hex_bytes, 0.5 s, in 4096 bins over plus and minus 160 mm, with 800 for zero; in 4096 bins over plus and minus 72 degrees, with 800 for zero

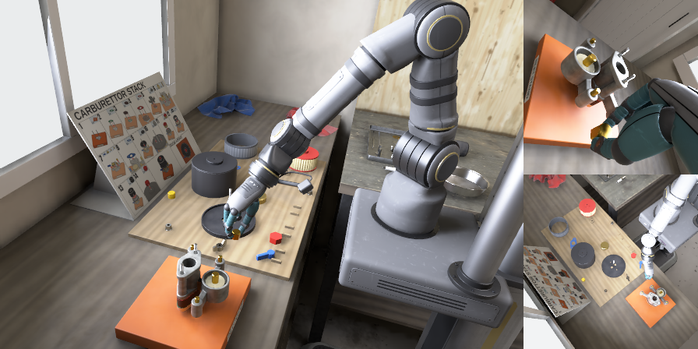R -7 483 609, -10 99 1, -76 -7 -64, 4, tips 13 29 104, 13 53 105, 5 38 53. Base. Camera 1430, 4 49 87, 100 -9 0

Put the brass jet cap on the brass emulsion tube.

8AE92678B85682AA4AFFF800800800800800800800800800800800800
